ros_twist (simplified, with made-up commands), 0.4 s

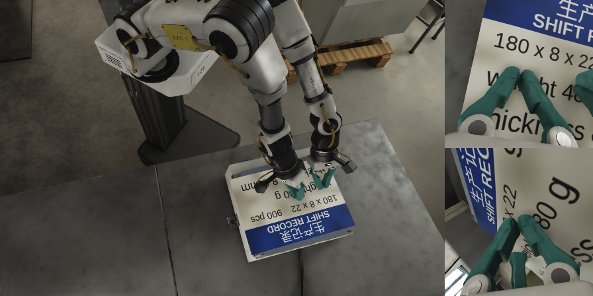R 540 -222 122, 62 -17 -77, -74 20 -64, 0. L 586 -158 123, 44 -43 -79, -70 -71 0, 0. Camera 445 -539 889, -18 39 -90, 86 51 5

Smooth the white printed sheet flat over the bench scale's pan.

right_twist: {linear: {x: 0.000, y: 0.000, z: 0.000}, angular: {x: 0.00, y: 0.00, z: 0.00}}
right_gripper: {position: 0.000}
left_twist: {linear: {x: 0.000, y: 0.001, z: -0.011}, angular: {x: 0.00, y: 0.00, z: 0.00}}
left_gripper: {position: 0.000}
